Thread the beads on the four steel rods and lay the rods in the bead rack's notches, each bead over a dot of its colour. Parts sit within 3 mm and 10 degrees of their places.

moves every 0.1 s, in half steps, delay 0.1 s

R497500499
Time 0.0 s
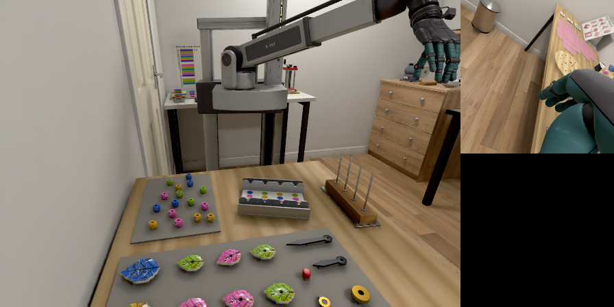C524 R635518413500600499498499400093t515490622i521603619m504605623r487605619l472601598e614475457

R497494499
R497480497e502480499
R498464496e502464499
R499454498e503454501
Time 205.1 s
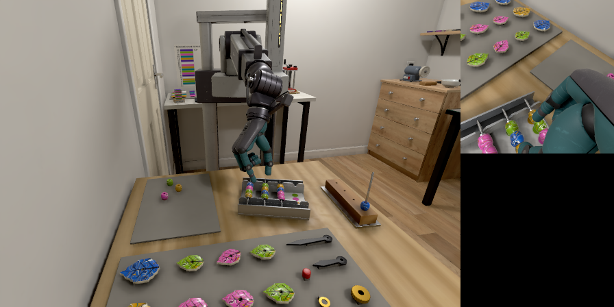C524 R519573382534591476416519450012t515525622i515570623m507536586r491531578l482532570e525519434

R394508528493486503500
R396512527491488504500
R396514527490490507500
R401516527491492508500
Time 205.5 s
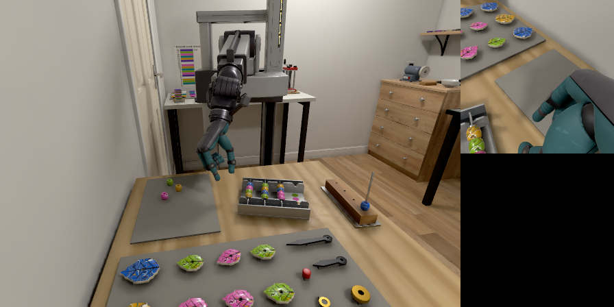C524 R496575388535590474421514440012t515525622i515570623m507536586r491531578l482532570e504522444

R404516526491494510500
R414516524491496510500
R428514520493498509500
R445512515494498507500
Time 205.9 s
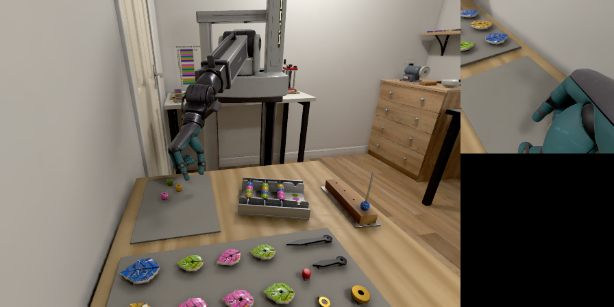C524 R476578394531590469423504436012t515525622i515570623m507536586r491531578l482532570e488526452

R463508510496498506500
R478506505
hold
hold
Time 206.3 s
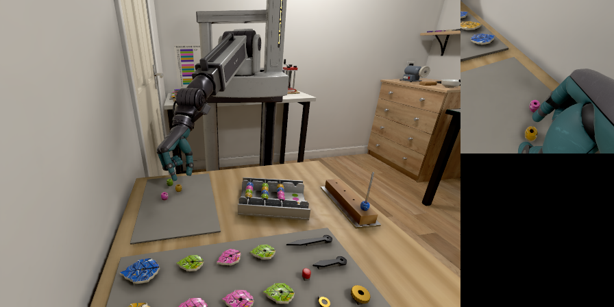C524 R469580396528590467424500435012t515525622i515570623m507536586r491531578l482532570e482529455

hold
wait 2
R502500499
hold
hold
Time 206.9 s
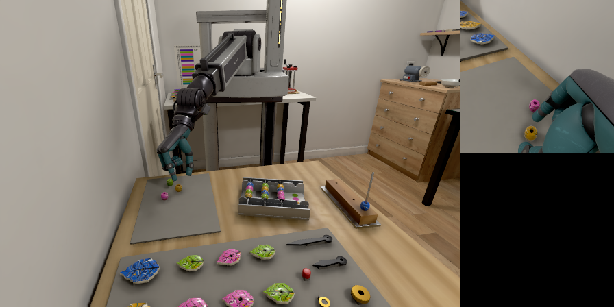C524 R469580396528590467424500435012t515525622i515570623m507536586r491531578l482532570e482529455

hold
R494512492
R488524488
R489528490
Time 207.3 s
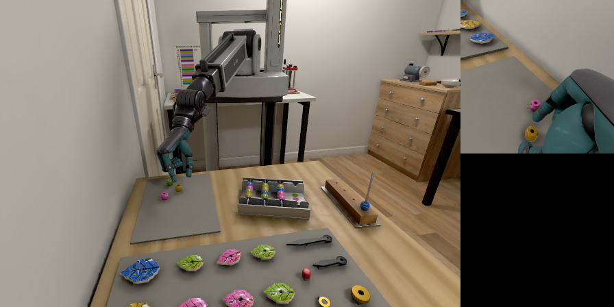C524 R468581395528590467424500435012t515525622i515570623m507536586r491531578l482532570e482530455

R492526492
R494522496
R497518497
R499510498
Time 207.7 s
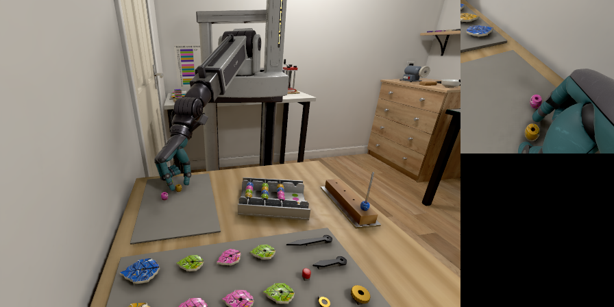C524 R467587394528590467424500435012t515525622i515570623m507536586r491531578l482532570e480534453

hold
hold
Rt500503500i500498500
Rt500506500i500494500
hold
